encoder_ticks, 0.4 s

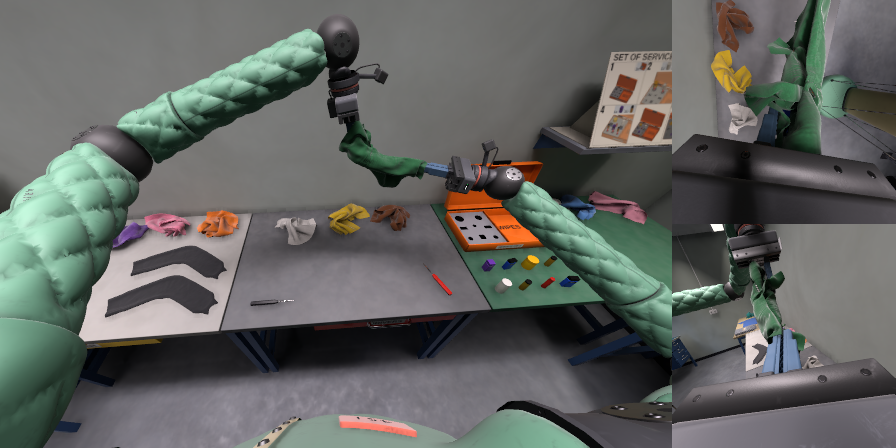R joints 12 60 -9 119 142 -40 -68, 675 -301 1259, 34 94 8, 94 -34 0, 2. L joints 88 21 -70 101 96 -97 -15, 708 -109 1321, -3 -21 -98, -99 11 1, 18. Torso joints 819. Base. Head -5 44. Camera 146 -13 1581, 71 -6 -70, -9 -100 0
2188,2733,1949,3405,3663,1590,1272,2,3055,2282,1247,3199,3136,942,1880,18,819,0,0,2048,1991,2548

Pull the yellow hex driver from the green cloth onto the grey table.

2173,2663,1965,3395,3657,1579,1245,5,3109,2268,1202,3184,3154,903,1899,9,818,0,0,2048,1991,2548
